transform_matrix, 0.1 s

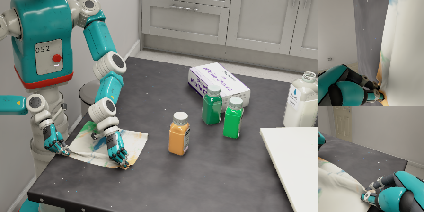R 390 -60 8, 43 58 -69, 81 -59 1, 0, tips 11 33 82, 11 43 82, 4 29 46, -7 26 40, -14 26 36. L 523 60 11, 37 49 -78, -81 59 -1, 0, tips 10 -26 83, 14 -34 83, 4 -29 45, -6 -27 40, -14 -26 37. Camera 1472 -399 888, -72 43 -54, 49 87 3
right matrix: 0.406 0.807 0.428 0.390 0.562 -0.590 0.579 -0.060 0.720 0.006 -0.694 0.008; gripper: 0.000; thumb: 0.011 0.033 0.082; index: 0.011 0.043 0.082; middle: 0.004 0.029 0.046; ring: -0.007 0.026 0.040; little: -0.014 0.026 0.036
left matrix: -0.459 -0.806 0.373 0.523 -0.636 0.592 0.495 0.060 -0.620 -0.010 -0.785 0.011; gripper: 0.000; thumb: 0.010 -0.026 0.083; index: 0.014 -0.034 0.083; middle: 0.004 -0.029 0.045; ring: -0.006 -0.027 0.040; little: -0.014 -0.026 0.037

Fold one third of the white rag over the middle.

right matrix: 0.357 0.803 0.476 0.388 0.614 -0.586 0.529 -0.057 0.704 0.104 -0.703 0.014; thumb: 0.010 0.039 0.079; index: 0.011 0.038 0.081; middle: 0.004 0.029 0.044; ring: -0.007 0.027 0.040; little: -0.014 0.027 0.036
left matrix: -0.413 -0.807 0.422 0.519 -0.689 0.580 0.434 0.062 -0.595 -0.111 -0.796 0.013; thumb: 0.011 -0.037 0.080; index: 0.013 -0.024 0.079; middle: 0.004 -0.029 0.044; ring: -0.007 -0.028 0.040; little: -0.014 -0.027 0.036
